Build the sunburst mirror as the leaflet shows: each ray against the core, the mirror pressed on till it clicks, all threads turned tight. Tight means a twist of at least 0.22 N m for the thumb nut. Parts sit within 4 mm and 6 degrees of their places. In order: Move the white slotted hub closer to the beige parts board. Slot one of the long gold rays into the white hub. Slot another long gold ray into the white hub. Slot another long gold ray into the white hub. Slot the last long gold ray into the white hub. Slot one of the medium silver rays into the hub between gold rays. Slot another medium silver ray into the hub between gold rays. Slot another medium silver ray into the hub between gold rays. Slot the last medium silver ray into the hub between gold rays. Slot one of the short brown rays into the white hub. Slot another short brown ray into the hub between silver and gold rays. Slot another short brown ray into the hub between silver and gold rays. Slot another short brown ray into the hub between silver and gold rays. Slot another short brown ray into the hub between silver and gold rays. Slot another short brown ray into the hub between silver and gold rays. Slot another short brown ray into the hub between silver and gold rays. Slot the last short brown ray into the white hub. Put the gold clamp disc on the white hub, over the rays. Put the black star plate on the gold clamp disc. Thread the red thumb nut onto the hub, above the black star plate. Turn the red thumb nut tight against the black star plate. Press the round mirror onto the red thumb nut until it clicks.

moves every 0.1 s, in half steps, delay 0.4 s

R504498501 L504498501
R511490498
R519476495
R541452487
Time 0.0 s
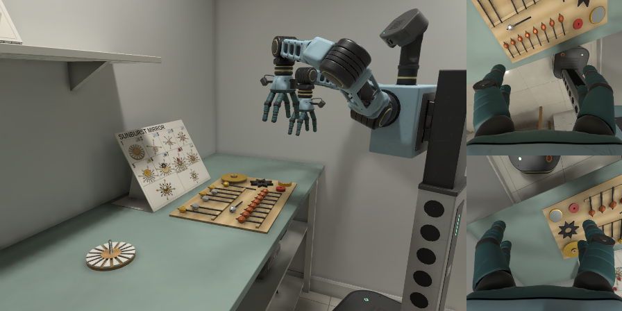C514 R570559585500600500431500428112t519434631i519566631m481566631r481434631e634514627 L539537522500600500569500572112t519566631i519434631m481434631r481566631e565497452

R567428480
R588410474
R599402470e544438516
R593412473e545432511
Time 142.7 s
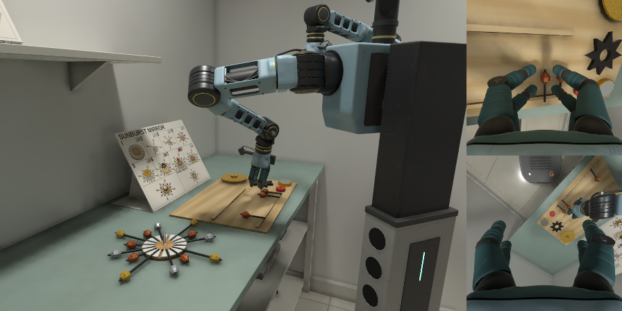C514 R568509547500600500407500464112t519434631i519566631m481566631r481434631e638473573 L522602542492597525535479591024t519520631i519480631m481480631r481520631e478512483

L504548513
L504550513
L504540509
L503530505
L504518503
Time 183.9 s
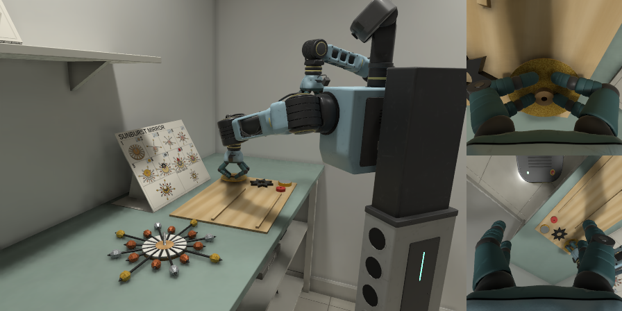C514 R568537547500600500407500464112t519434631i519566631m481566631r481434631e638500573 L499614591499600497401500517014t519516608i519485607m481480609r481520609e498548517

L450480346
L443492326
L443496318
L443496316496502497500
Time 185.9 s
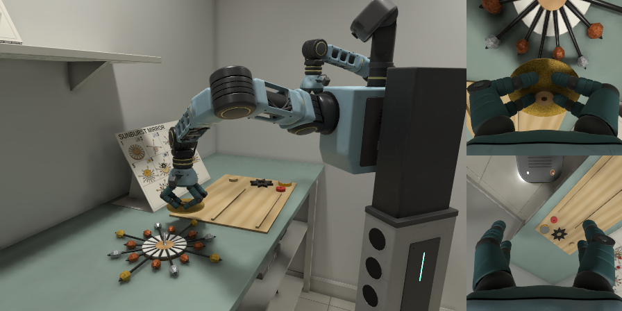C514 R568537547500600500407500464112t519434631i519566631m481566631r481434631e638500573 L460604476500600498402500521014t519516608i519485607m481480609r481520609e500513422

L494504478500502502500
hold
hold
L502498498500500500500
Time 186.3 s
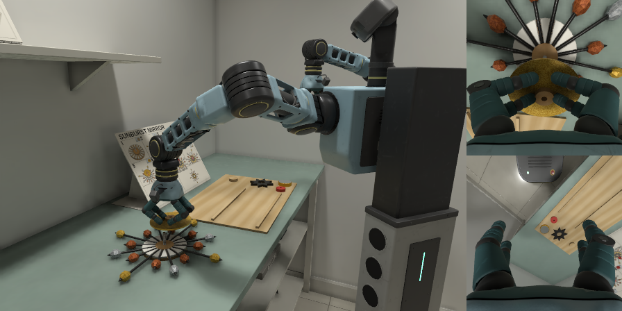C514 R568537547500600500407500464112t519434631i519566631m481566631r481434631e638500573 L454606455500600497402500521014t519516608i519485607m481480609r481520609e506511417

hold
hold
L500498488
L499498475502500500500
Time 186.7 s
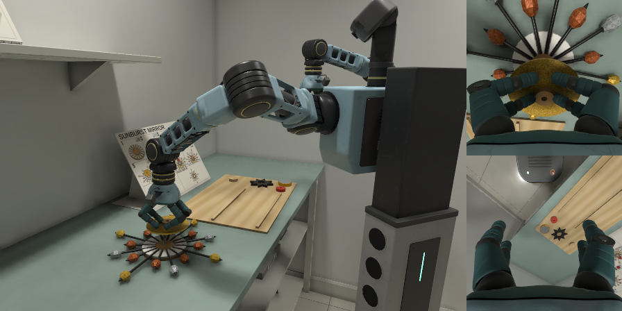C514 R568537547500600500407500464112t519434631i519566631m481566631r481434631e638500573 L452607452499600497402500522014t519516608i519485607m481480609r481520609e507511417

L497500465
L497500461
L498500467
L498500477
L500502488
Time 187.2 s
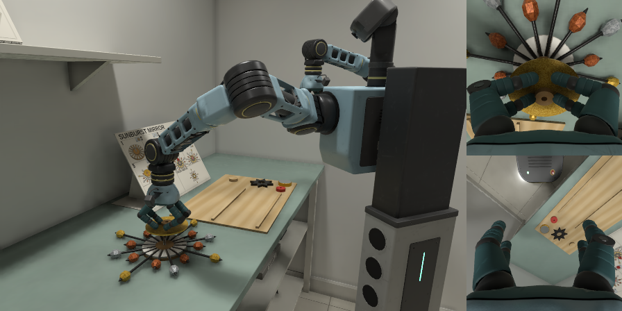C514 R568537547500600500407500464112t519434631i519566631m481566631r481434631e638500573 L452607451499600498402500522014t519516608i519485607m481480609r481520609e507511416

L501504494500500500500
L503506496
L502506498
L502508498
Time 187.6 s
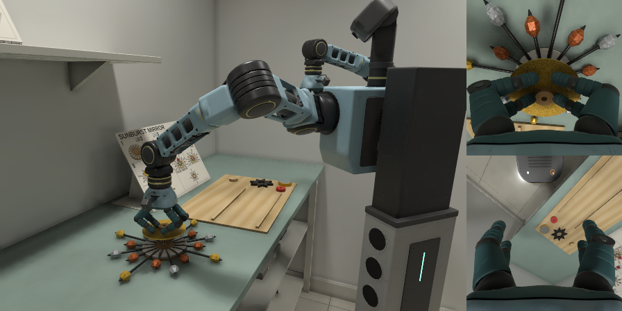C514 R568537547500600500407500464112t519434631i519566631m481566631r481434631e638500573 L451607446499600498402500522014t519516608i519485607m481480609r481520609e509511415

L502508500
L502508500
L502506500
L502504498
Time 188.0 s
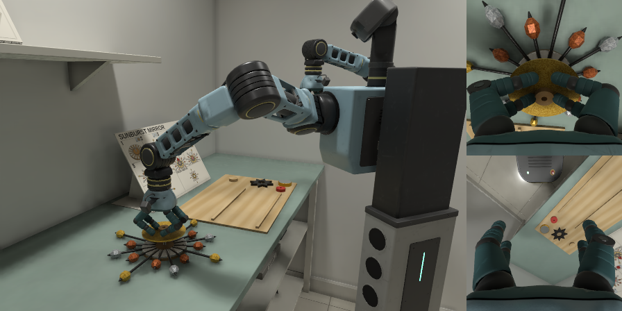C514 R568537547500600500407500464112t519434631i519566631m481566631r481434631e638500573 L451608445500600498402500522014t519516608i519485607m481480609r481520609e509512415

hold
hold
hold
L502510498e496514499
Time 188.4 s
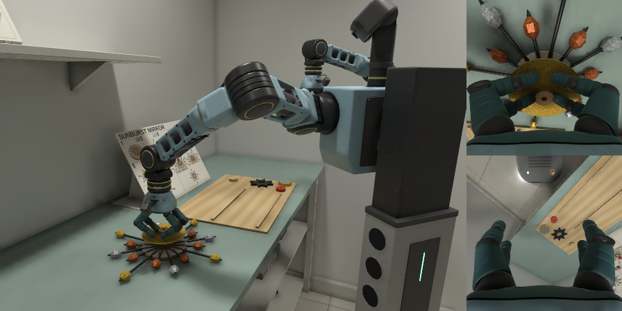C514 R568537547500600500407500464112t519434631i519566631m481566631r481434631e638500573 L451610446500600498402500522014t519516608i519485607m481480609r481520609e508512416

L502522500
L502530500
L502532500
L502528498
L502522498
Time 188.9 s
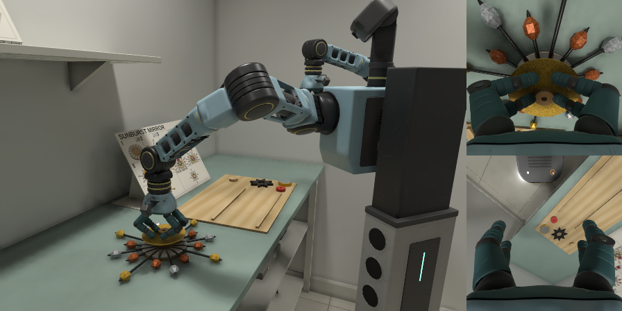C514 R568537547500600500407500464112t519434631i519566631m481566631r481434631e638500573 L451611445500600498402500522014t519516608i519485607m481480609r481520609e508512416

L502516498
L502510498
Lt500502501i500497501m500502499r500497499
Lt500506501i500493502m500498500r500502500
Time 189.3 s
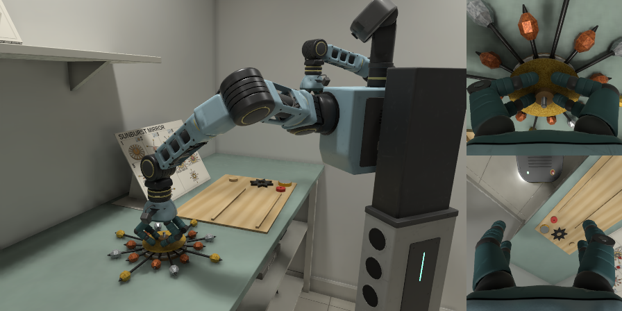C514 R568537547500600500407500464112t519434631i519566631m481566631r481434631e638501573 L451616445500600498402500522014t519516608i519485607m481480609r481520609e506515416

L502498498t500509501i500490502m500495500r500504500
Lt500507501i500492502m500495501r500505501
Lm500496501r500504501
Lm500497501r500504501
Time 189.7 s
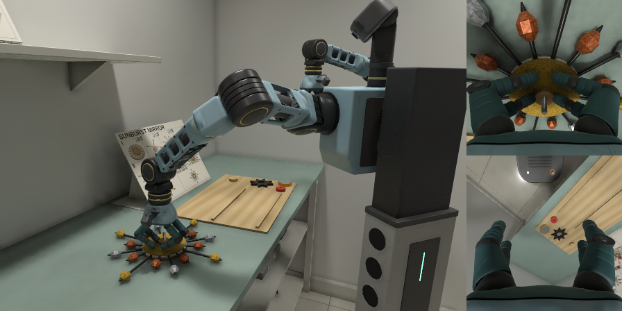C514 R568537547500600500407500464112t519434631i519566631m481566631r481434631e638501573 L451617445500600498402500522016t519517608i519484607m481480609r481520609e505515417

hold
Lm500498500
L502500500
hold
L502498500m500498501
